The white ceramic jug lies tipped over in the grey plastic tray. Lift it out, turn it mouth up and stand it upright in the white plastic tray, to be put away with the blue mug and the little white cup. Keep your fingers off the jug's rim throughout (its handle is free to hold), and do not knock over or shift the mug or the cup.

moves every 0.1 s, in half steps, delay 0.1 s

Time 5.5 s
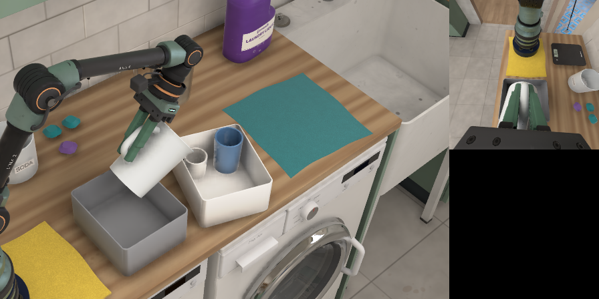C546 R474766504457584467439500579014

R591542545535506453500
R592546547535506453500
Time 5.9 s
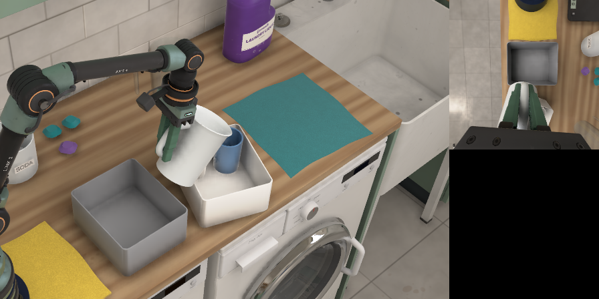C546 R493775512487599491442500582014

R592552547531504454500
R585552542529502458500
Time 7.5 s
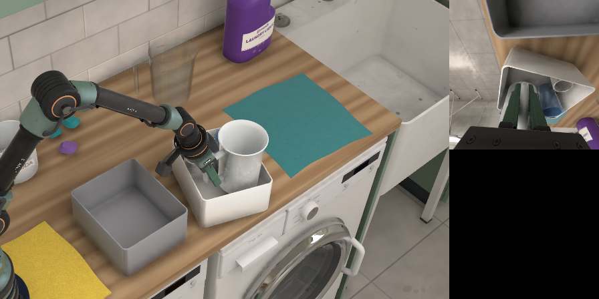C546 R519809526532592521445500584014

R500552500
R500534500
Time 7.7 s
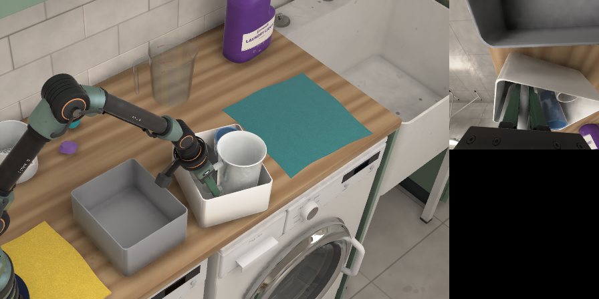C546 R519818526532592521445500584014

R500520500
R500508500
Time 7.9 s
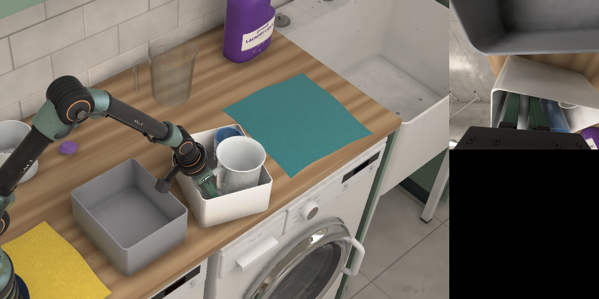C546 R518820526532592521445500584014

hold
hold
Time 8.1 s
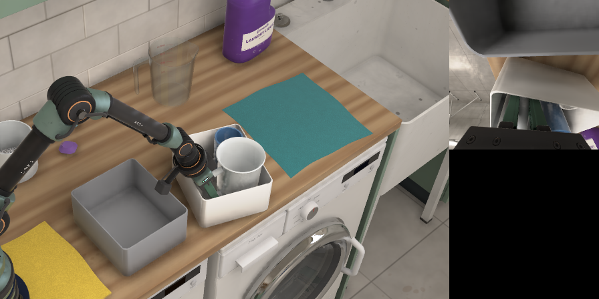C546 R519821526533592522445500584014

R500502500500500500510
hold
hold
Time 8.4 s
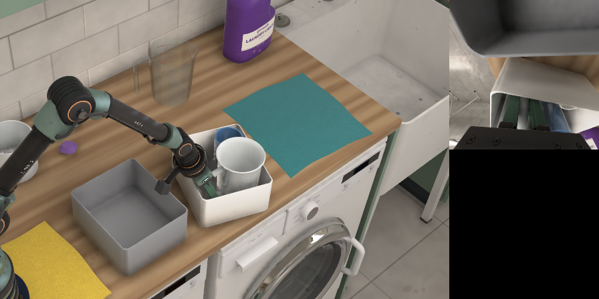C546 R519821526533592522445500584014

hold
R499494499
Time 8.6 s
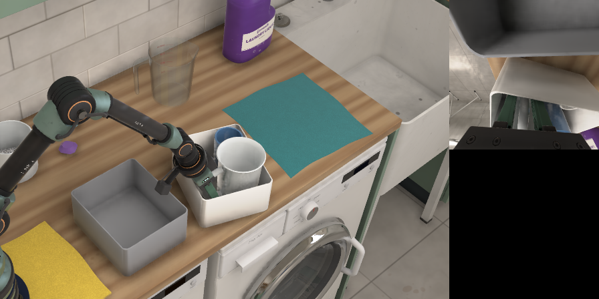C546 R519821526533592522445500584024

R496484498
R490462495
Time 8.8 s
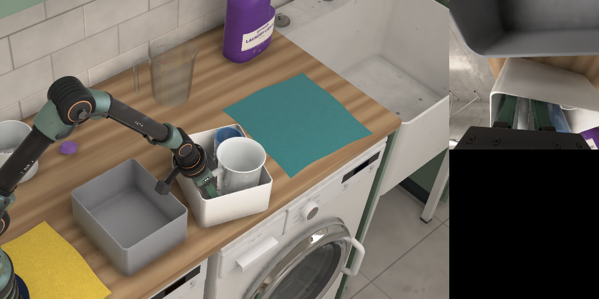C546 R519820526533592522445500584024

R484436491
R477414483
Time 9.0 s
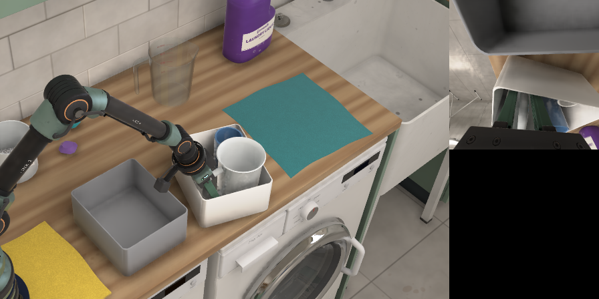C546 R518817526533592522445500584024

R470404478499500501500
R465404475497500503540
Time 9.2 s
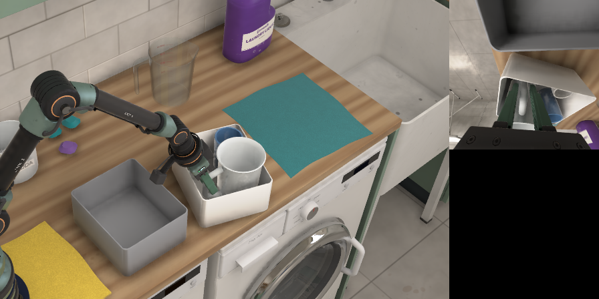C546 R515806523533592522445500584024

R460408474497500505540
R463424477497500505540
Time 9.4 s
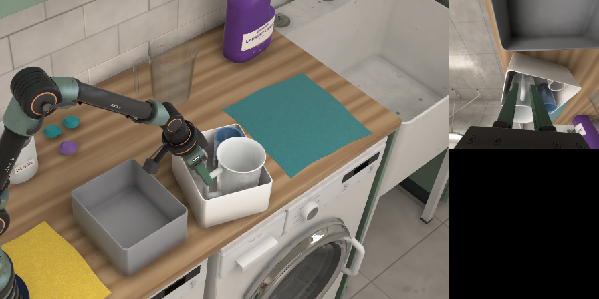C546 R512798522532592522445500583024

R474448483497500505540
R485474489497500503520
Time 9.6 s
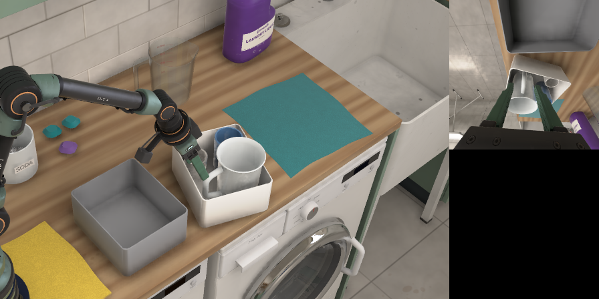C546 R507788519531593520445500584068

R493490495
hold
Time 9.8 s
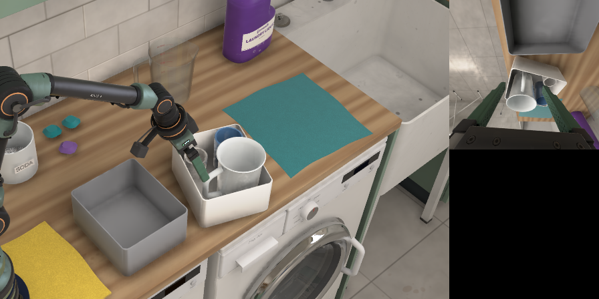C546 R506786518530593520445500583080

R500500500
R500500500500500500500
